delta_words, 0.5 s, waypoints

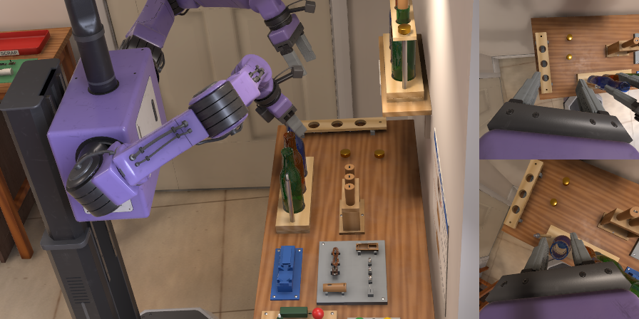R -12 1115 1609, 40 89 23, 48 0 -87, 44. L 30 1043 1775, 39 91 -16, -36 0 -93, 70. Base. Camera 1288, -8 60 80, 99 13 0

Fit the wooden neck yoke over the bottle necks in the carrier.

R left 10 up 60 near 30 tipaway 0 L right 30 down 100 away 20 ccw 9 B500500500
